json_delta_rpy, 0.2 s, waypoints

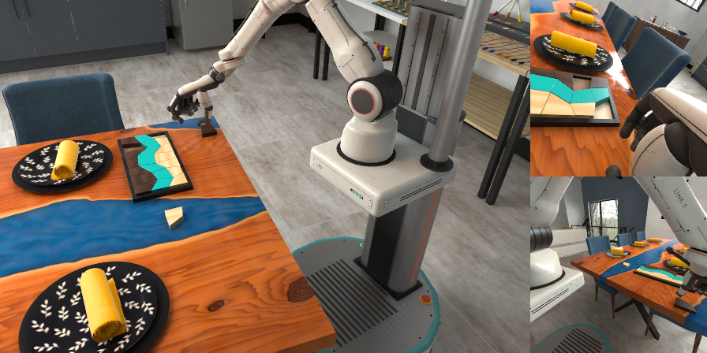R 367 -576 42, 21 13 -97, 75 -66 7, 29, tips 24 31 155, 24 101 157, 9 62 105, -14 57 94, -30 56 84. Base. Camera 897 761 798, -44 -69 -57, -84 54 0

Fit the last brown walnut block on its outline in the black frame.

{"arm": {"position": {"x": -45.4, "y": 8.8, "z": -7.9}, "rotation": {"roll": 2.0, "pitch": 2.3, "yaw": 19.5}, "thumb": {"thumb_x": 0.0, "thumb_y": 0.1, "thumb_z": 0.0}, "middle": {"middle_x": 0.0, "middle_y": 0.0, "middle_z": 0.1}, "ring": {"ring_x": -0.2, "ring_y": 0.0, "ring_z": -0.7}, "little": {"little_x": -0.3, "little_y": 0.1, "little_z": -0.6}}, "base": {"forward": -0.1, "left": 0.2, "turn_left": 0.0}}
